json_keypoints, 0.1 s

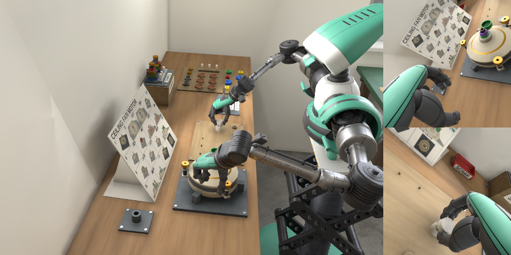R 457 -234 40, 0 0 -100, 100 1 0, 23, tips 15 26 124, 24 63 126, 6 65 125, -10 43 56, -22 41 51. L 464 432 219, 0 0 -100, -70 71 1, 52, tips 15 -13 124, 24 -80 125, 6 -80 125, -10 -40 66, -21 -39 60. Base. Camera 456 1283 926, 7 -85 -52, -99 -10 3
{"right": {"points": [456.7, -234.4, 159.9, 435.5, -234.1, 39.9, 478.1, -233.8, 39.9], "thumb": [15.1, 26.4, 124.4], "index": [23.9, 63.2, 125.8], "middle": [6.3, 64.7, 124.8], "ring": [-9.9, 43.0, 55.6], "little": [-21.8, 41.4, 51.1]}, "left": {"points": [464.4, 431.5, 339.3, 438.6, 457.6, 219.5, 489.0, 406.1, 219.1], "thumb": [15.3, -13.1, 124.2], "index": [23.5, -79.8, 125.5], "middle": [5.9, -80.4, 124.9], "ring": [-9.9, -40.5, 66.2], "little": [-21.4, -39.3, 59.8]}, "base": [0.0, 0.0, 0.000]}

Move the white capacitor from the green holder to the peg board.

{"right": {"points": [457.0, -234.3, 158.6, 443.2, -234.0, 38.6, 471.3, -233.8, 38.6], "thumb": [17.3, 41.4, 120.4], "index": [22.7, 54.9, 123.5], "middle": [6.1, 59.1, 122.1], "ring": [-10.1, 42.4, 55.9], "little": [-21.1, 40.6, 51.8]}, "left": {"points": [464.5, 431.5, 339.4, 438.7, 457.5, 219.6, 489.1, 406.1, 219.3], "thumb": [15.5, -12.8, 124.2], "index": [23.7, -79.2, 125.6], "middle": [5.9, -79.7, 125.1], "ring": [-10.7, -40.4, 66.2], "little": [-21.5, -39.6, 60.0]}, "base": [0.0, -0.1, 0.000]}
